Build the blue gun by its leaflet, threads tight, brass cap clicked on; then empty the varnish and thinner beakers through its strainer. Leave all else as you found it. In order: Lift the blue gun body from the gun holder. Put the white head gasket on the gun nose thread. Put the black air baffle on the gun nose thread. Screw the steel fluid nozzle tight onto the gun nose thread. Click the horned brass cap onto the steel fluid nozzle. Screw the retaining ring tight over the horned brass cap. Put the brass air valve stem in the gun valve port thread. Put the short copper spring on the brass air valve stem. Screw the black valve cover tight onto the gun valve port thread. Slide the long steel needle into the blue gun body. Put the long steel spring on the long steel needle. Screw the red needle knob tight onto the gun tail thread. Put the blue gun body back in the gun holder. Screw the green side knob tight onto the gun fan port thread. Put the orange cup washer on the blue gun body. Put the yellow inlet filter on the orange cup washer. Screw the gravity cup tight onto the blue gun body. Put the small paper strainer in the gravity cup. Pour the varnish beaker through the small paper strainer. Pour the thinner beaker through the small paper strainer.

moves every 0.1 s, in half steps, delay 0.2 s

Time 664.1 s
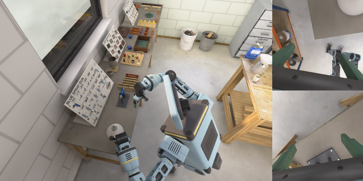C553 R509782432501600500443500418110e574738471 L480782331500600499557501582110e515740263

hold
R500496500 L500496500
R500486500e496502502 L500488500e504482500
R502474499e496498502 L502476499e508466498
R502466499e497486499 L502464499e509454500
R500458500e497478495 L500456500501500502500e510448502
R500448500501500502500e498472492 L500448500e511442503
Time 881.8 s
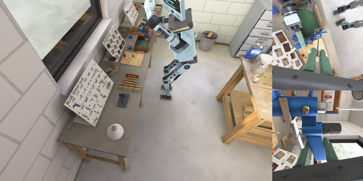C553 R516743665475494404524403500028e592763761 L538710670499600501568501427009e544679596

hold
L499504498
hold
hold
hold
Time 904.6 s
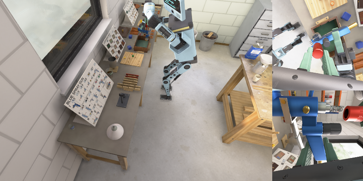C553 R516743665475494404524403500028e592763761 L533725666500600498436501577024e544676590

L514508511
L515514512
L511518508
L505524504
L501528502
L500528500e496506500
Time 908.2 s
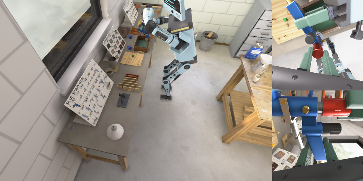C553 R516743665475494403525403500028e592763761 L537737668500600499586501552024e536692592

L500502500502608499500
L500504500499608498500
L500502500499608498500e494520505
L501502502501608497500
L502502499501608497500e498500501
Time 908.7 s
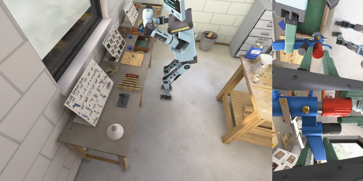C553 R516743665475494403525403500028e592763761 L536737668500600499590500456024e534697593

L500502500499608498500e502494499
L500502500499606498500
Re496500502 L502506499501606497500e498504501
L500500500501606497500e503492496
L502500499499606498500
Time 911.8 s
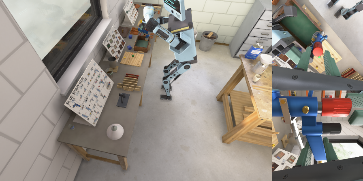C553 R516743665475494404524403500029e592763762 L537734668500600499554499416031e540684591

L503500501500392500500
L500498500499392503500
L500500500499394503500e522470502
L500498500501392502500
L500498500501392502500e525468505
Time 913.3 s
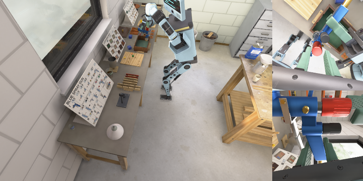C553 R516743665474494404524403500029e592763761 L536734668500600498459502591031e553667594

L502508499
L500510500e485514497
L498510501e484516495
L500510500e485516497
L502508499e489512497
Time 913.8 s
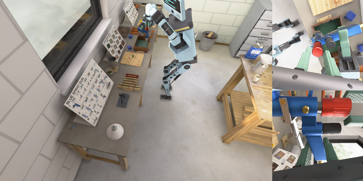C553 R516743665474494404524403500029e592762761 L536736668500600498431502572031e551669594

hold
L500500500
hold
hold
L500500500500500500469
hold
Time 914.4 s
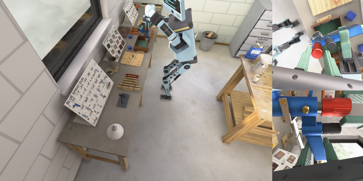C553 R516743665475494404524403500029e592763762 L537737668500600498431502572031e549671593

hold
hold
L500500500500510500500e490510498
L500502500500548500500e471532492
L500502500500588500500
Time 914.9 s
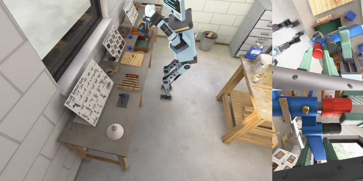C553 R516743665475494404524403500029e592763761 L537737668500600498431502573024e548672593

L499502498501604497500
L500500500501608497500e478530496
L500502500499606498500
L500502500500608500500
L500502500501608497500e485526497
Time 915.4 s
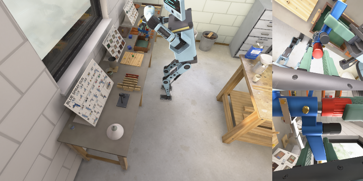C553 R516743665475494403525403500029e592762761 L537737668500600498519502598024e541681592

L500502500501606497500e491516500
L500502500502604499500e493512499
L500500500502604499500
L500502500499606498500
L500502500499606498500e488524504
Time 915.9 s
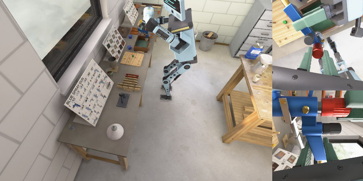C553 R516743665474494403524403500029e592762762 L537737668500600499589501546024e538687591

L500502500501606497500
L500502500501608497500
L500504500499608498500e491524505
L500502500499608498500
L503502501499608498500e493522504
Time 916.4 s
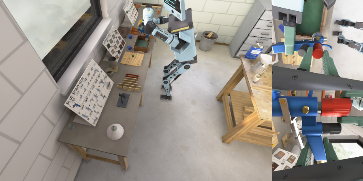C553 R516743665474494404524403500029e592763761 L537737668500600499587499450024e535694592

L502502499501608497500
L500502500501608497500e495518503
L500504500499608498500
L500502500500608500500e497512504
L500502500501608497500e498504501
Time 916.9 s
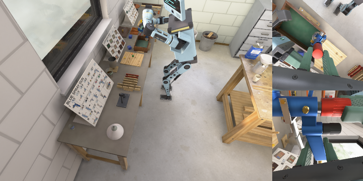C553 R516743665475494403525403500029e592763762 L537737668501600499493499400024e533699594

L502502499501606497500e500496500
L502504499501600497500e501494497
L500500500502562499500
L500502500502522499500
hold
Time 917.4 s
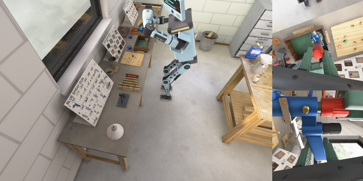C553 R516743665474494404525403499029e592762762 L537737668501600498421499439024e534698594

L500502500500500500500
L500502500500500500510
L500502500500500500506
hold
hold
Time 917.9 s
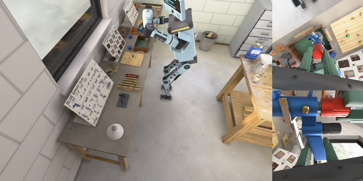C553 R516743665475494404524403500029e592762761 L536737668501600498418499442030e533699594

L503498501
L503494501
L503488501
L500486500e507480501
L500486500500492500500e509474495
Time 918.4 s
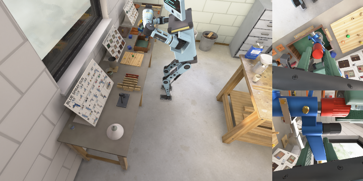C553 R516743665475494404524403500029e592762761 L537736668501600498418500442030e534698594

L500490500500456500500e511468492
L500496500501416502500e511468492
L500500500501396502500
L500498500501392502500e510476493
L500498500500394500500
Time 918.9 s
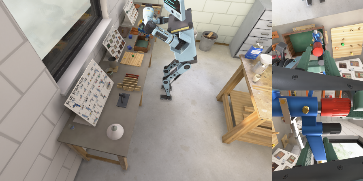C553 R516743665475494404524403500029e592763762 L537734668501600499459499409030e536691592

L500498500500394500500e512474496
L500500500499396503500
L500500500499396503500
L503502501500396500500
L500498500500394500500
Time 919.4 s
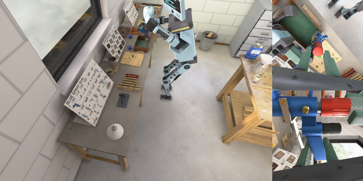C553 R516743665475494404524403500029e592762761 L537734668500600499554499416030e539685591

L500498500501394502500e517472498
L500500500499394503500
L502498499499392503500e522470502
L501498502501392502500
L500500500501394502500e522470504
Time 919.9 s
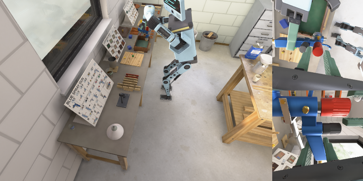C553 R516743665475494404524403500029e592763762 L537734668500600499600500501030e543678591

L500500500500394500500
L503498501500392500500e528468506
L501500502501392502500
L500498500501396502500e531470507
L500500500501398502500e521480505
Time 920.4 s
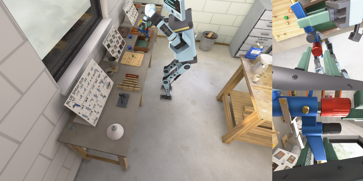C553 R516743665475494404524403500029e592763761 L537734668500600498544502590030e550670593

L500498500501398502500e505494502
L500500500500398500500e496504497
L499500498500398500500e497504499
L500498500501398502500e499500498
L502500499501426502500
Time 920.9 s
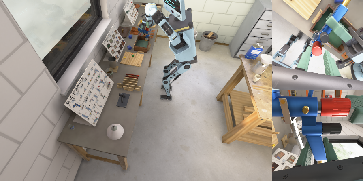C553 R516743665475494404524403500029e592763761 L536734668500600498451502587030e552668594

L502508499500466500500e495506498
L500510500e487514498
L500510500e487514496
L500508500e487512498
L500510500e487514498
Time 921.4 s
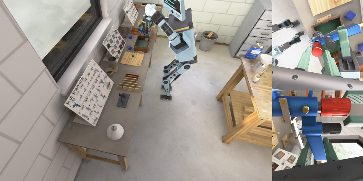C553 R516743665475494404524403500029e592763762 L536736668500600498431502573030e551670593

L500506500e490510498
hold
hold
hold
L502500499500500500469
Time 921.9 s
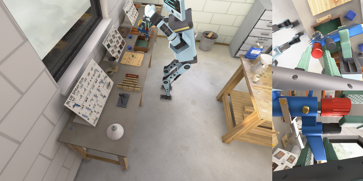C553 R516743665475494404524403500029e592762761 L536737668500600498432502573030e549672593

hold
L500500500
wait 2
L500500500500528500500e481522494
L500502500500572500500
L497502499500598500500
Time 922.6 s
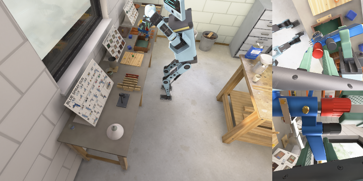C553 R516743665475494403524403500029e592763761 L537737668500600498438502578025e547673593

L500500500501606497500
L500502500501608497500e478530498
L500502500499608498500
L500502500500606500500
L500502500501602497500e487522498
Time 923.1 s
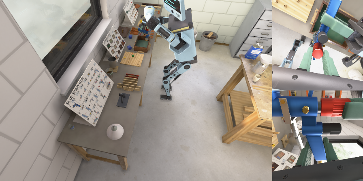C553 R516743665475494403524403500029e592762761 L537737668500600498530502595025e540682592

L498502501501602497500e495510498
L500500500502606499500
L500500500502608499500
L500504500499608498500e488526502
L500504500499608498500
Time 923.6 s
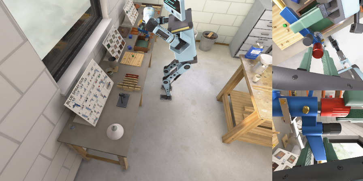C553 R516743665475494403524403500029e592762762 L537737668500600499593500537025e537689591

L501502502499606498500
L501502502501606497500e490526503
L500502500501606497500
L500502500501608497500e493520504
L500502500499608498500
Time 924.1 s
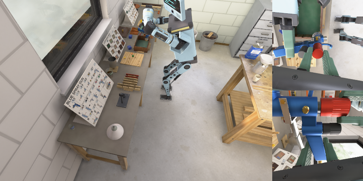C553 R516744665475494403524403500029e592763762 L537737668501600499575499434025e534695592

L502502499499608498500e494520505
L500504500501608497500
L500502500501608497500e497512506
L500504500501606497500e498502501
L503502501502606499500e502494499
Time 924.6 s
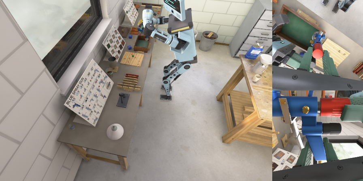C553 R516743665474494404525403500029e592763761 L536737668501600499493499400025e533700594

L503502501502606499500e501494497
L500502500502584499500
L500502500502542499500
hold
L502502499500500500500
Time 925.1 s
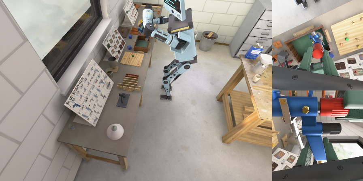C553 R516743665474494404525403499029e592762762 L537737668501600499418500442025e533700594

hold
L500502500499500498510
L500502500499500498506
hold
hold
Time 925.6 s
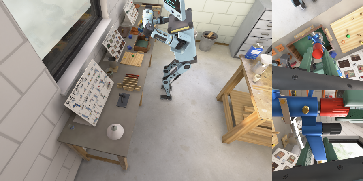C553 R516743665474494404524403500029e592762761 L536738668501600498418500443034e533700594

L502496499e502488499
L500490500e507480496
L500486500e508476498
L501486502e509476500
L501486502501476502500e508478498
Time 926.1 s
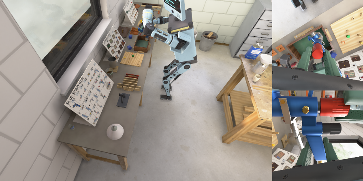C553 R516743665475494403524403500029e592763762 L537736668501600498418500442031e534697593

L502492499501432502500e508476494
L499500498501402502500e507480492
L500500500501392502500
L500500500498392501500e510478497
L500498500498392501500
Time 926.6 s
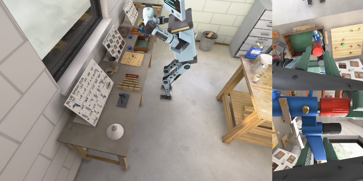C553 R516743665475494403524403500029e592763761 L537735668501600499459499409031e536691592

L501500502501392502500e513472495
L500500500501392502500
L500498500499392503500
L500500500499396503500
L502500499501396502500
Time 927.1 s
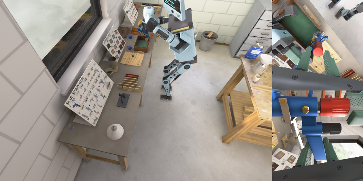C553 R516743665475494404524403500029e592763761 L536735668500600499565499424031e540684592

L500498500501394502500e514476497
L500498500500392500500
L500498500500392500500e522470502
L500500500501392502500
L501498502501392502500e525468505
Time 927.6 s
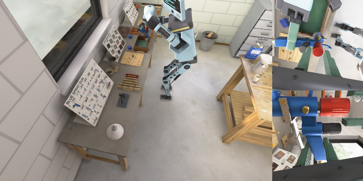C553 R516743665475494404524403500029e592763761 L536735668500600499600500503031e544678592

L503500501501392502500
L500498500501392502500e529468508
L500500500500394500500
L500498500500396500500e530472509
L502500499501398502500e520482508
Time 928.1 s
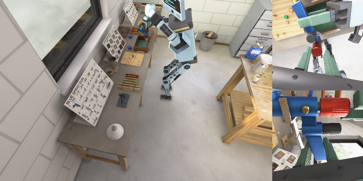C553 R516743665475494404524403500029e592763761 L536735668500600499541501591031e551669593

L500498500501396502500e505494502
L500500500500396500500e496504500
L500500500500398500500e497502499
L502502499500408500500e497504499
L502504499501444502500e494506497
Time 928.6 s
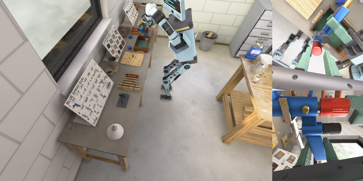C553 R516743665474494404524403500029e592763761 L536735668500600498456502590031e553668594

L500508500
L499508498500498500500e487512498
L500508500e485516497
L500510500e484516499
L500508500e488512499
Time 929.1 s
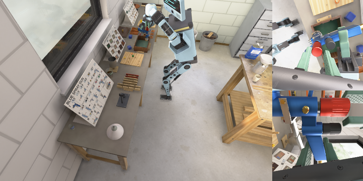C553 R516743665475494404524403500029e592763762 L537736668500600498428502570031e550670593

Le493506499
L502502499
hold
hold
L500500500500500500469
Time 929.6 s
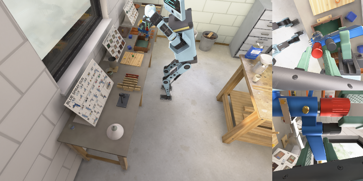C553 R516743665474494404524403500029e592762761 L537738668500600498429501570031e548672593

hold
hold
hold
L500500500500510500500e493510499
L500500500500550500500e474532493
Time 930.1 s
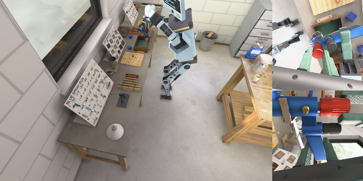C553 R516743665474494404524403500029e592762761 L537738668501600498429502570025e548672593

L498500501500588500500
L497500499499604498500
L500502500499608498500e478530498
L500502500501610497500
L500502500501608497500e483526498
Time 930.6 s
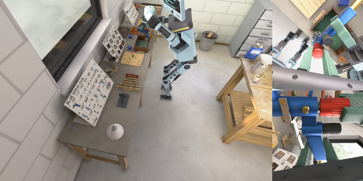C553 R515743665474494404524403500029e592763762 L537738668500600498486502599025e542680592

L498502501499606498500
L498500501500604500500e490518498
L500502500502604499500e492514497
L500502500501606497500
L500502500501608497500e487526500
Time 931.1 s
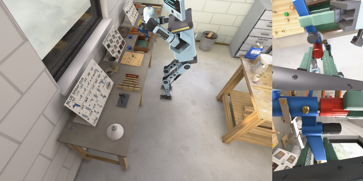C553 R515743665475494403524403500029e592763762 L537738668500600498576501565025e538686591

L501502502501608497500
L501502502501608497500e490522503
L501502502501610497500
L500502500501610497500
L500504500501608497500e491524505
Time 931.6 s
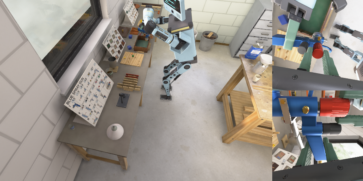C553 R516743665475494403524403500029e592762761 L537737668500600499592499460025e535693592

L500502500501608497500
L503502501501608497500
L503502501499608498500e496518505
L500502500499608498500
L500502500501610497500e497514506
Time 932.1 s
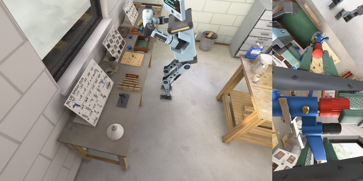C553 R516743665475494403525403500029e592763761 L537738668501600499525499403025e533699593

L502504499501608497500e497508499
L502502499502608499500e498506501
L503502501502602499500e501490497
L501500502500566500500
hold
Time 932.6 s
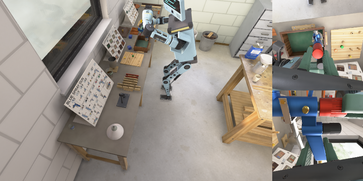C553 R516743665474494404525403500029e592763762 L537738668501600499431500427025e533700594

hold
hold
L502500499500502500510
L502500499500502500507
hold
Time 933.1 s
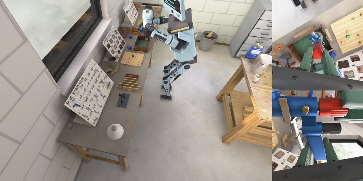C553 R516743665474494404524403500029e592763762 L537738668501600498419499442033e533699594

hold
L500498500
L500494500
L500488500e504488500
L501486502e507480501
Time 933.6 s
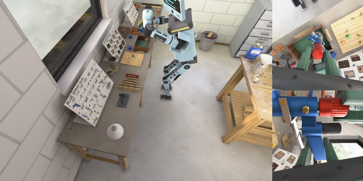C553 R516743665475494403524403500029e592763762 L537737668501600498418499442031e533699594

L501486502500492500500e510472497
L502490499500454500500e511466492
L499496498501414502500e510472488
L500500500501396502500
L500500500501392502500e510476493
